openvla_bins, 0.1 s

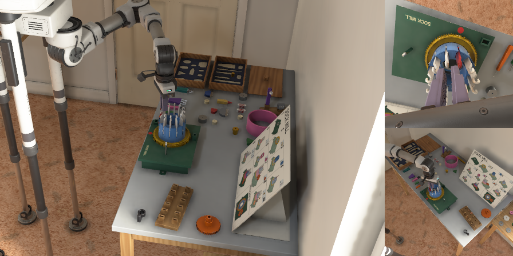R -108 -82 1909, -5 80 60, -36 -57 74, 10. Base. Camera 1272, 5 -80 -59

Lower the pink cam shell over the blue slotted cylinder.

146 121 137 128 128 128 23 128 128 128
